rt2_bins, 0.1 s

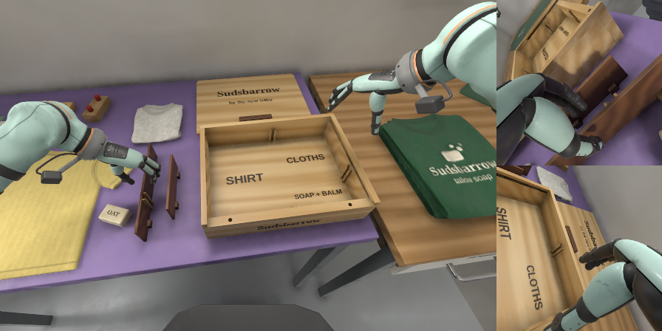R 500 -211 202, 0 0 -100, 71 70 0, 81, tips 13 -10 103, 18 89 104, 3 90 105. L 438 248 67, 0 -1 -100, -13 99 -1, 37, tips 13 -14 105, 18 -64 106, 4 -64 105. Base. Head 0 45. Camera 152 0 516, 59 0 -81, 0 -100 0

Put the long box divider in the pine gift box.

0 128 128 128 128 128 128 0 128 128 128 128 128 128 128 128 128 128 128 126 128 128 128 138 128 128 128 128 128 128 128 128 128 128 128 128 128 128
